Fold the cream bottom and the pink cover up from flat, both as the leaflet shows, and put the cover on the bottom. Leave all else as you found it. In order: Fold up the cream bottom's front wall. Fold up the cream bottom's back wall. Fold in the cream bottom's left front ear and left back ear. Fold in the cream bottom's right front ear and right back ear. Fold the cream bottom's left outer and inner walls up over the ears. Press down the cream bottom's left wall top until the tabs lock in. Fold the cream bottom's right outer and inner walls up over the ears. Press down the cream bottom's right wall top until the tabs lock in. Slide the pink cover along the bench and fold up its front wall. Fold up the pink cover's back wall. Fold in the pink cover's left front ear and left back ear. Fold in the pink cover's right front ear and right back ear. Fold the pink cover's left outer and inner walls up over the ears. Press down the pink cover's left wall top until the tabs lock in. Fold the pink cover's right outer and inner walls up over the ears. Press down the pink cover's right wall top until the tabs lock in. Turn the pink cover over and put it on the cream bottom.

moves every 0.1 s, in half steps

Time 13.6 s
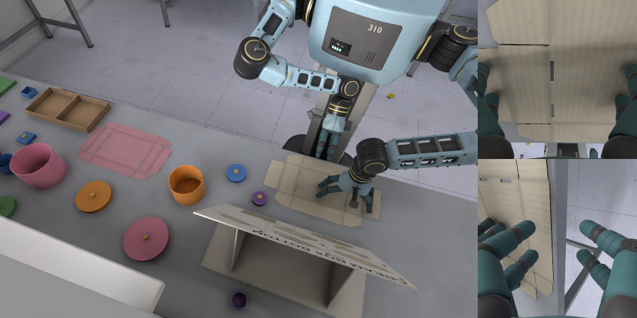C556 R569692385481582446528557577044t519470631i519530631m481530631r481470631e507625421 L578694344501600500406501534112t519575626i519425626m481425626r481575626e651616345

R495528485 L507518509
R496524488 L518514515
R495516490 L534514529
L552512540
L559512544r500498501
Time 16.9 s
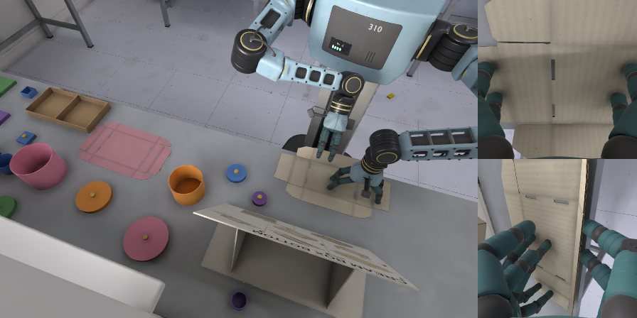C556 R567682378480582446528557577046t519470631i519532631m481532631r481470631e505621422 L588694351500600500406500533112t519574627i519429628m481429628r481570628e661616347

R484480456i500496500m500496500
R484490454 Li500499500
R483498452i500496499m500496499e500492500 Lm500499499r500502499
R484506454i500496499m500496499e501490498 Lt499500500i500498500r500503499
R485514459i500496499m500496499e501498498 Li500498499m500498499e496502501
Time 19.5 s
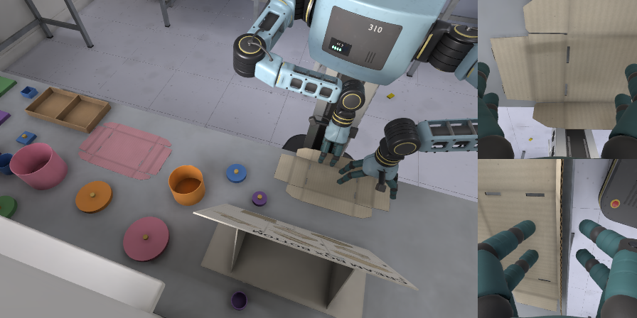C556 R570687379492597479533523592043t519470631i519530631m481530631r481470631e505623422 L593683350500600500406500533112t518575626i519425626m481425626r481575626e667612349

L491494495502486494500t500488505i500512505m500512505r500490505
R499500504497500501500t500505500i500494500m500494500r500505500 L484490490506472489500t500488505i500512505m500512505r500490505
R499500504495500502500t500506500i500494500m500494500r500506500 L474486482509456482500t500489502i500510503m500510502r500491503
R499500504493500502500t500506500i500494500m500494500r500506500 L468484478511442476500t500487500i500515501m500514501r500486501
R501500504493500502500t500506500i500494500m500494500r500506500 L464482475511436474500t500489499m500512500r500487500
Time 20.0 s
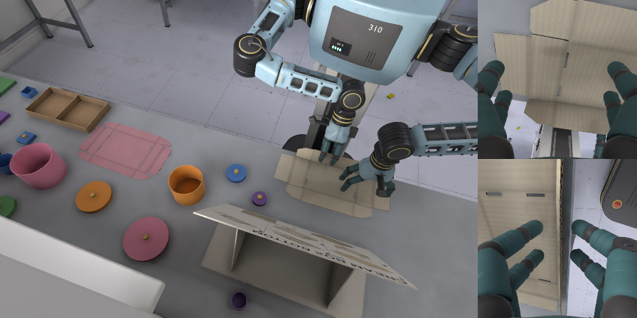C556 R570687379491597477533525591026t519479631i519521631m481522631r481477631e505623422 L590681347508600505401507514101t518557632i519440631m481441631r481561631e660611347

R501500504493498502500t500506500i500494500m500494500r500506500 L463480472512432472500t500489500i500511500m500511500r500489500
R500500506493498502500t500506500i500494500m500494500r500506500 L463480472512432472500t500488500i500511500m500511500r500489500
R500500506493500502500t500506500i500494500m500494500r500506500 L463480472512432472500t500488500i500511500m500512500r500488500
R501500504493500502500t500506500i500494500m500494500r500506500 L463480472512432472500t500495500i500511500m500511500r500489500
R501502504493500502500t500506500i500494500m500494500r500506500 L463480472512432472500t500496500i500504500m500504500r500496500
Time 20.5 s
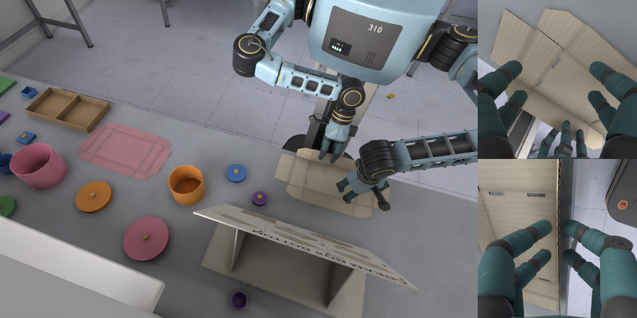C556 R570687379490596473532529590010t519487631i519514631m481514631r481485631e505623422 L584678342520596518406524475068t518541631i519456631m481457631r481544631e646611344

R501502504493500502500t500506500i500494500m500494500r500506500 L463480472512432472500i500504500m500504500r500495500
R499502504493500502500t500506500i500494500m500494500r500506500 L463480472512432472500t500496500i500504500m500505500r500495500
R499500504493500502500i500495500m500494500r500506500 L465482473511432474500t500499500i500501500m500501500r500499500
R499498504493498502500t500503498i500496498m500497498r500503498 L465482473511432474500i500501500m500501500r500499500
R499490504486500504500t500509495i500487493m500488494r500511494 L465486473512432472500m500499500
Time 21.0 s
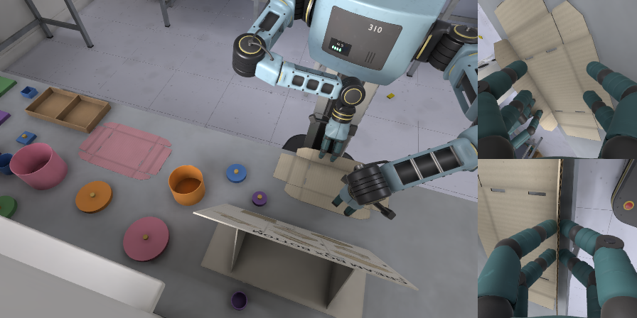C556 R570687379489594468531534589000t519493632i519508632m481508632r481492632e505623422 L576674336524589539436545438060t518537631i519462631m481462631r481539631e633612344

R501482504478500507500t500514492i500478487m500480488r500519488 L467496473511434474500
R501474504469500510500t500516491i500476485m500478486r500522487 L470516477511440476500
R502472505464500513500m500478487 L477538481509452482500
R501478503459500515500i500477486 L487556489504468489500
R501482503459500515500m500479488 L493562495502484494500
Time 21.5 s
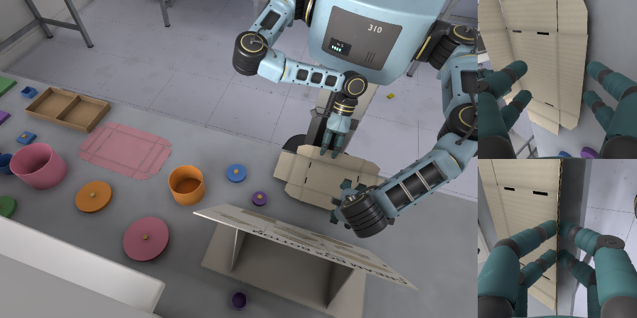C556 R570683379483586451528552581000t519495631i519507631m481506630r481494630e506621421 L571677332520582554470557424060t518538631i519462631m481462631r481538631e621617347

R501488503462500512500 L498558499
R501490503469500510500 L499546502
L501530504
hold
hold
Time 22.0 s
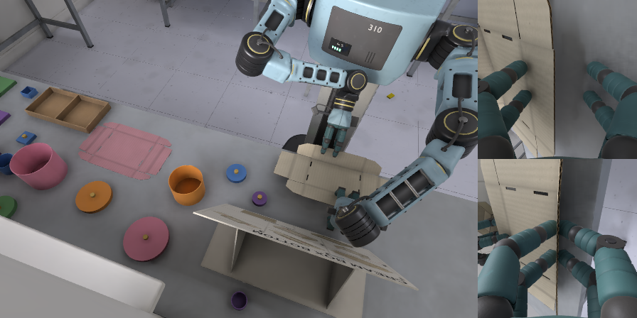C556 R570681379478574436524568569000t519495631i519507631m481506630r481494630e509620419 L570686332519582554473558423060t518538631i519462631m481462631r481538631e618622348

hold
hold
hold
R501500503498500499500
hold
L499498504
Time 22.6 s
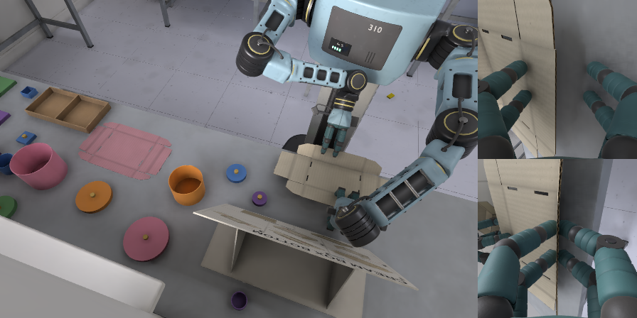C556 R570681379478573435524568569000t519495631i519507631m481506630r481494630e509620419 L570686332519582554472557423060t518538631i519462631m481462631r481538631e618622348

hold
R499498504
hold
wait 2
R499506502 L503500510500502500500
R499512502 L503502516
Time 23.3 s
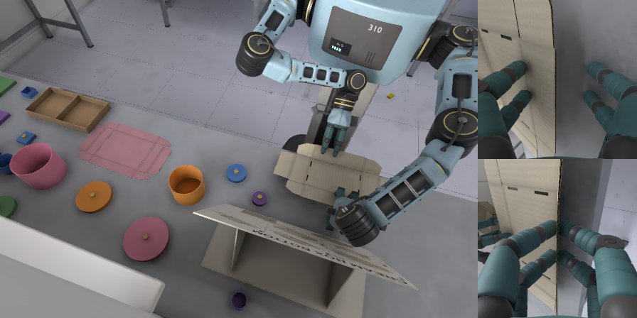C556 R570681379478573435524568569000t519495631i519507631m481506630r481494630e509620419 L570686332519582554472557423060t518538631i519462631m481462631r481538631e618622348

R499520502 L504502514500504500500
R501526503 L502500511
R501526503
R499522502 L500498506
R499514502r500520489 L504500514
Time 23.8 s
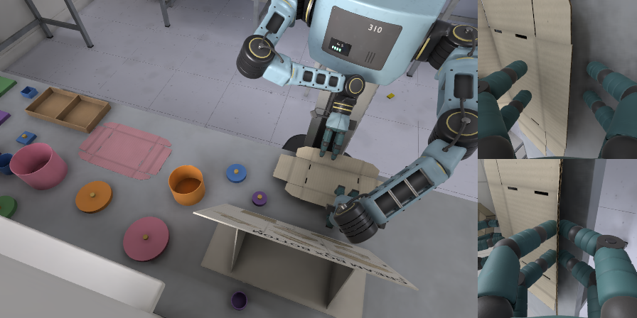C556 R570686379478573435524568569000t519495631i519507631m481506630r481494630e510623419 L571687333520582554471557423060t518538631i519462631m481462631r481538631e619622348

L508500524e520490492
Re503496499 L513500536
R501500503502500501500 L515498541
R500500500506500500500 L512496532
R498500499511500498500 L507498522
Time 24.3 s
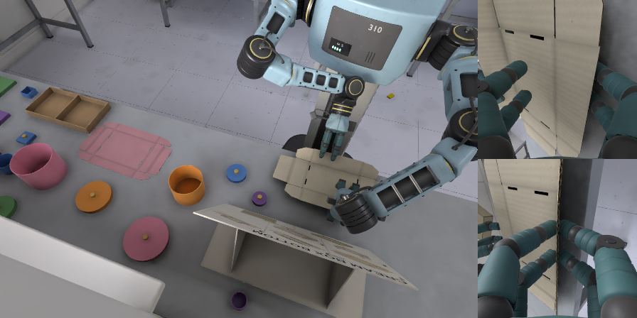C556 R570687379478574436524568569000t519495631i519507631m481506630r481494630e510622419 L573687339520582554471557423060t518538631i519462631m481462631r481538631e625619346

R497502497517500493500
R498500495522500493500
R498502495526500492500
R498500495526500492500
R498500495524500492500
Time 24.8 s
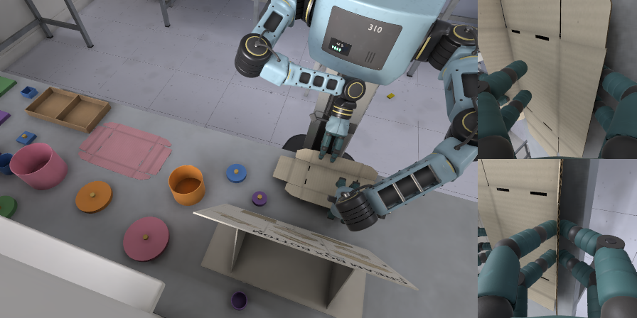C556 R569688378481583447527556578000t519495630i519507631m481506630r481494630e508622420 L573687340520582554471557423060t518538631i519462631m481462631r481538631e626619346

R499500496520500492500
R499500497
hold
R499500502503500499500
hold
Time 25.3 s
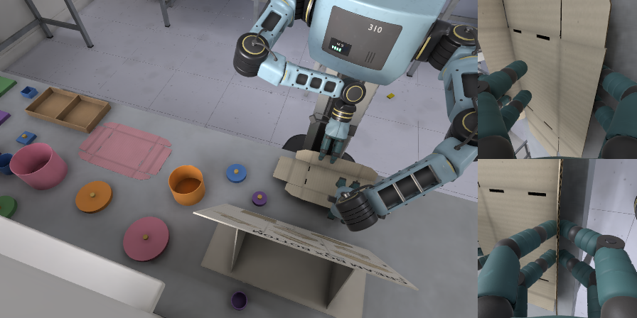C556 R569688377483588455529548583000t519495630i519507631m481506630r481494630e507622421 L573687340520582554471558424060t518538631i519462631m481462631r481538631e626619346

hold
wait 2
Rt500514492i500476485
R499500504
hold
hold
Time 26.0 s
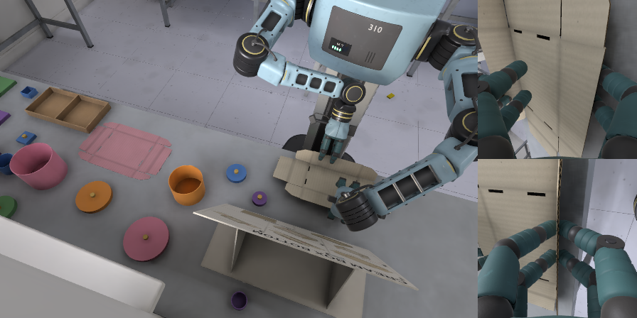C556 R569688377484588455529548583000t519494630i519506631m481506630r481494630e506622421 L573687340520582554471558424060t518538631i519462631m481462631r481538631e626619346

hold
R499498502t500511495i500482490m500484492r500515493
R499496502t500504498i500494497m500494497r500505497
R499494502t500499500i500501500m500501500r500499500
R499494502502500501500t500497500i500503500m500503500r500497500
Rt500495500i500505500m500505500r500495500
R500498500504500499500t500482500i500517500m500517500r500482500
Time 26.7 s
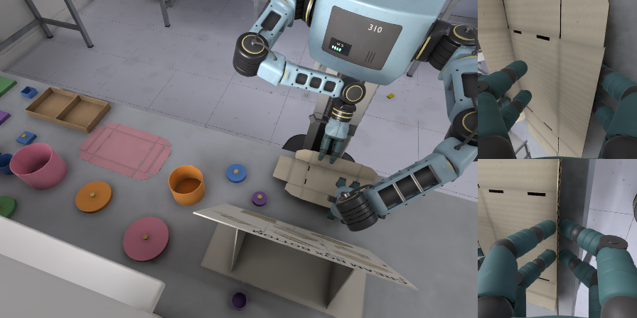C556 R569687377483588455529548583003t519491631i519510631m481509631r481490631e506622421 L573687340520582554471558424060t518538631i519462631m481462631r481538631e626619346

R500498500505500498500t500472500i500527500m500528500r500473500
R499502497506502496500t500466500i500535500m500535500r500465500
R497520497508502494500t500470500i500532500m500532500r500469500
R498542495513502494500
R497558497513502494500i500511499 L500500500
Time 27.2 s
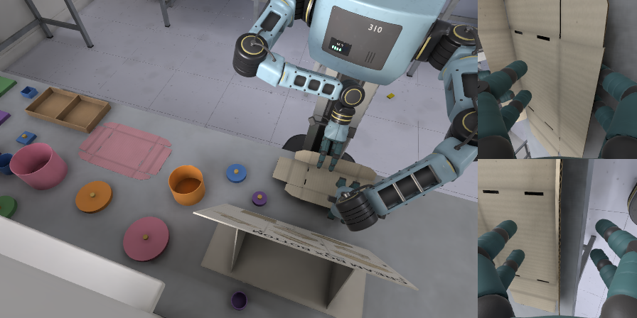C556 R569690377485590460530543585085t519449631i519550632m481549632r481451632e506623421 L573687340520582554471557423060t518538631i519462631m481462631r481538631e626619346

R499560496510502495500 L499500497
R499552497508502496500 L499500497500498500500
R500542500
R499528502
R499522504
